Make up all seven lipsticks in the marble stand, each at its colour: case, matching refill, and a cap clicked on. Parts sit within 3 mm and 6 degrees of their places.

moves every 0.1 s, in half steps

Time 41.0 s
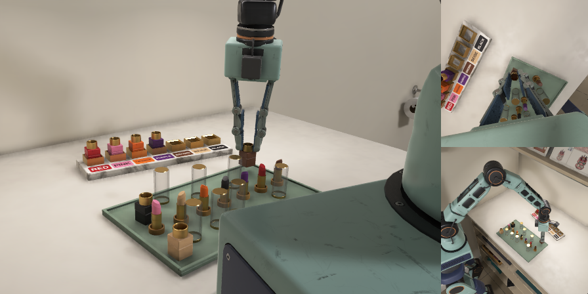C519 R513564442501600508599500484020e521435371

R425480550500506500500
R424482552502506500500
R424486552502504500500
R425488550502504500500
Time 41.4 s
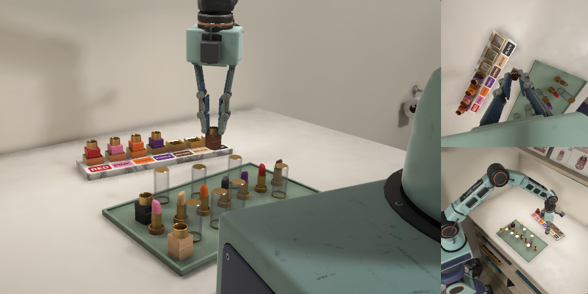C519 R496560453502600508598500480020e512443374

R426490552500504502500
R425494550502504502500
R435500544502504502500
R449504534
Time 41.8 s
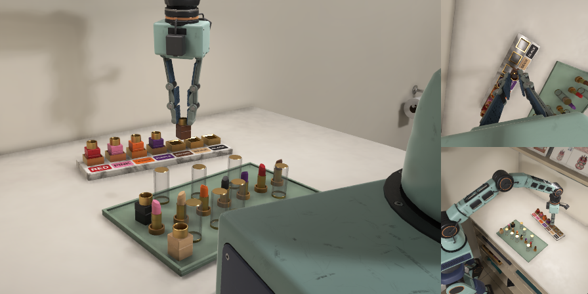C519 R481559463502600508597500477020e506455379

R469506521
R486508510
R496504504
R498500502500502500500
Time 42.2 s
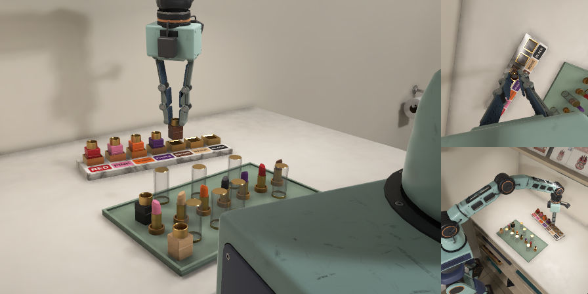C519 R478560465501600509597501477020e504461380

R500500500
hold
hold
hold
R500504500
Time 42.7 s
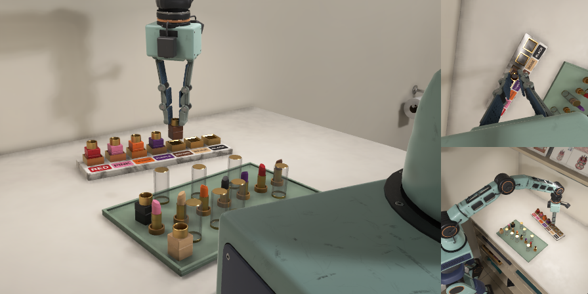C519 R478560465501600509597501476020e504461381

R500508500500502500500
R500514500
R500516500500502500500
R500518500
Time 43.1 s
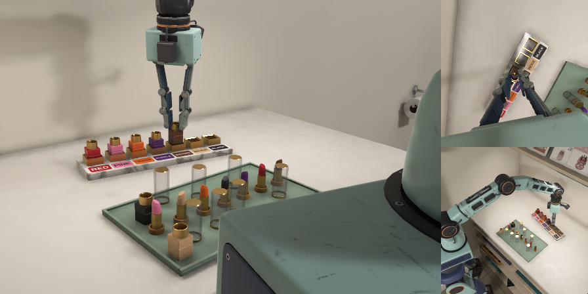C519 R478563465502600508597501475020e504463381

R500518500
R500514500
R500508500
R500504500
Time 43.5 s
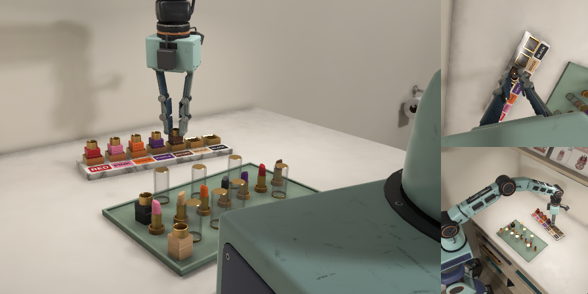C519 R478566465501600508597501475020e504464382

hold
hold
R500500500500500500510
R500500500500500500507
hold
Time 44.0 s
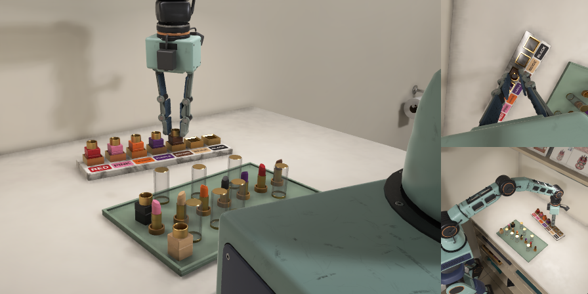C519 R478566465501600508597501475028e504464382

hold
R500496498
R502478490
R501458478
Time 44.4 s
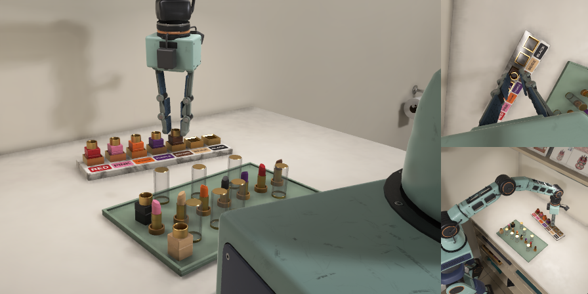C519 R478565464502600508597501475027e504462381

R504454446500496500500
R509464412500494500500
R511474392500494500500
R511482388498494498503
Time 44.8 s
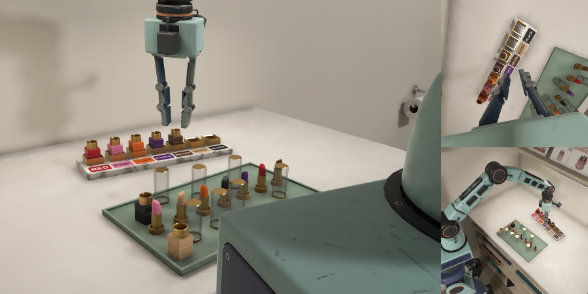C519 R480556447501600510598502479027e504442369

R513492388498492498500
R513496388498492500500
R513498386498494500500
R511500388496494498500
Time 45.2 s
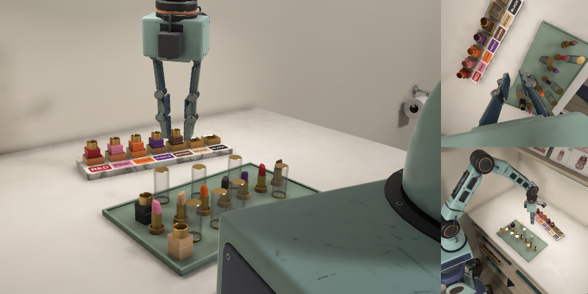C519 R483555423500600510599502484027e507427355

R511500388496494498500
R511502388498494498500
R511504388498494500500
R511506388498494500500
